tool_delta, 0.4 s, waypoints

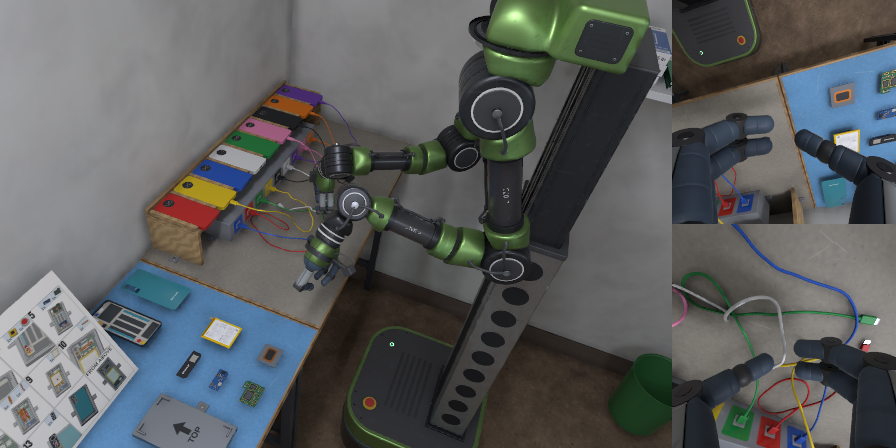R 41 996 1144, -8 100 1, 26 3 -96, 18, tips 0 -18 129, 12 17 130, -12 17 130. L 33 901 758, -7 100 2, -67 -3 -74, 18, tips 0 18 129, 12 -17 131, -12 -17 131. Base. Camera 1063, 6 68 73, 100 -9 0

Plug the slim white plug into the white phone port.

R501501528500500500498t500501500i500499500m500499500 L500500500500500500499t500500500i500501500m500500500 B500500500
